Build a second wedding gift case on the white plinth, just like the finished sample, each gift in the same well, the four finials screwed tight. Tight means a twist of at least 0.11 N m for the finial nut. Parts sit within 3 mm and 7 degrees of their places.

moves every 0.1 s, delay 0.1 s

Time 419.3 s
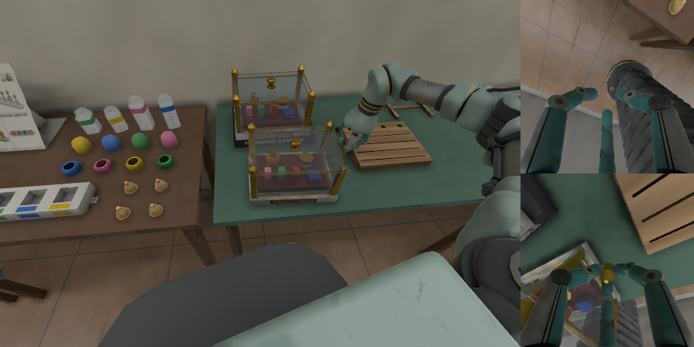C552 R570631382486599499557507418019t500482646i516509645m486508646e609560321 L395591265500600500546500589035t500525646i521487647m478487647e356539207

R500457499
R500473499
hold
hold
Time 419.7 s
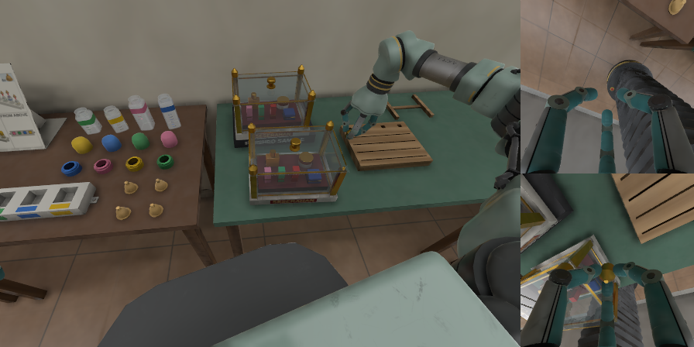C552 R570616382486599499557507418019t500482646i516509645m486508646e610554320 L395591265500600500546500589035t500525646i521487647m478487647e356539207

hold
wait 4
R499499499
hold
hold
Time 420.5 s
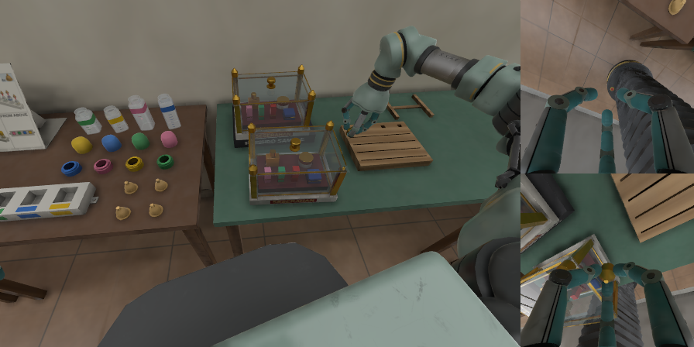C552 R570615382486599499557507418019t500482646i516509645m486508646e610553320 L395591265500600500546500589035t500525646i521487647m478487647e356539207

hold
hold
R499496496501496500500
R497493492501490499500e502493499
R495490485502478498500
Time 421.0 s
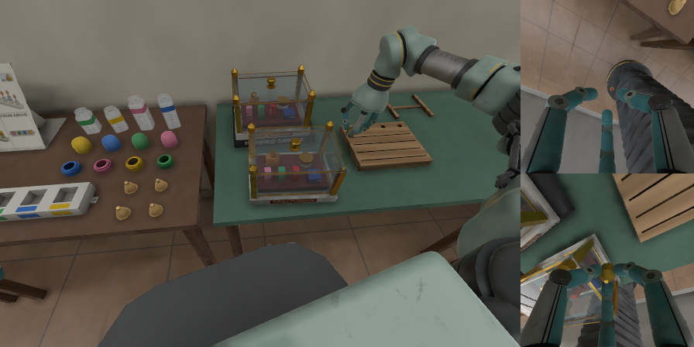C552 R570615382486599499559507419019t500482646i516509645m486508646e610553320 L395591265500600500546500589035t500525646i521487647m478487647e356539207

R492489479502467497500
R490490472503454497500
R488491467503445497500
R487492463502440497500
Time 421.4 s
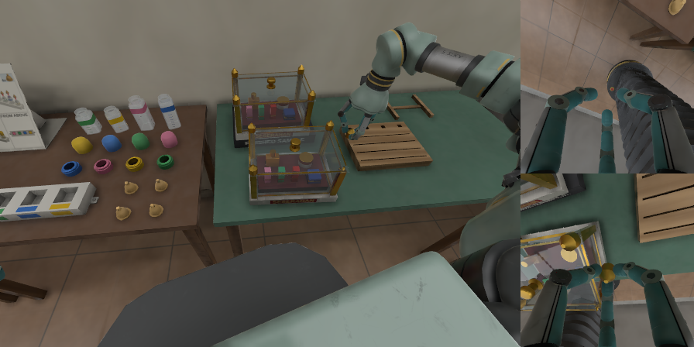C552 R568612376490599497584507445019t500482646i516509645m486508646e611551319 L395591265500600500546500589035t500525646i521487647m478487647e356539207

R486492462501437497500
R486493461500436497500
R486493461499436498500
R486493461498436498500
